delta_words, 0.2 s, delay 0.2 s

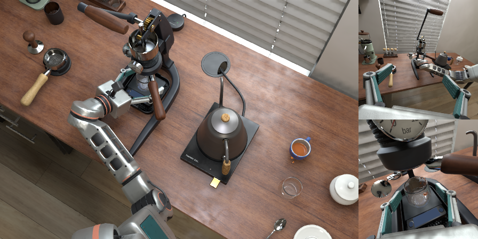R -135 1288 675, 65 41 64, 71 0 -71, 104. L -552 1012 381, 74 30 60, 61 7 -79, 144. Camera 1349, -2 92 38, 100 2 0

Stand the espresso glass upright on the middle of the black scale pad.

R left 17 up 3 near 17 tipaway 0 L right 0
